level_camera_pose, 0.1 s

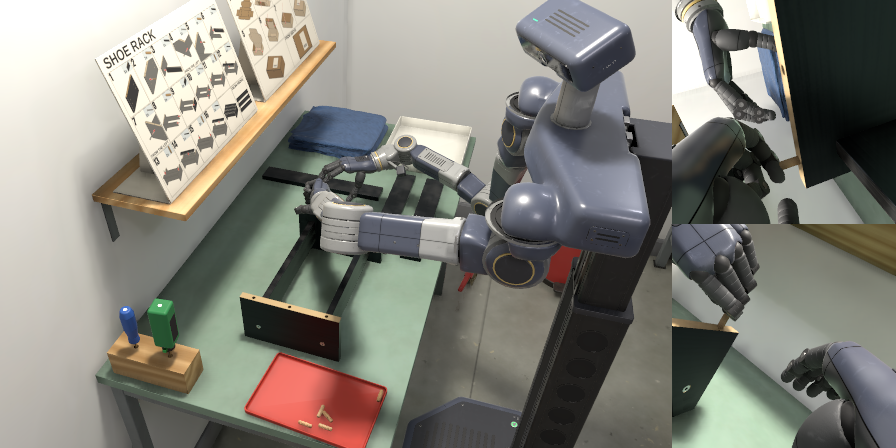R 4 979 1396, -55 81 -21, -81 -58 -9, 80, tips 15 -1 124, 21 94 125, 4 95 125, -13 95 122, -28 96 107. L -89 939 1277, -73 50 46, -55 -3 -84, 6, tips 18 -31 107, 18 -62 107, 7 -43 74, -10 -40 66, -21 -39 60. Base. Camera 1093, 0 62 79, 100 0 0
R501745599445581479419442491080t500500500i500500500m500500500r500500500l500500500 L478735569427550546445497416006t500500500i500500500m500500500r500500500l500500500 B500500500

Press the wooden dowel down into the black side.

R501745599445581479419443491080m500499500 L478739569427551546445496417007t500501500i500499501
